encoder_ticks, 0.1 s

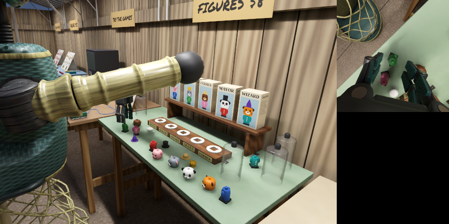R joints 102 16 79 120 96 78 -22, 509 139 82, 0 0 -100, 83 56 0, 59. Torso joints 542. Base. Camera 94 -955 505, 51 80 -32, 85 -53 2
3208,2227,2951,3408,3143,2938,1796,59,542,0,0,2048

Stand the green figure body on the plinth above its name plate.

3204,2227,2946,3408,3137,2934,1797,50,542,0,0,2048
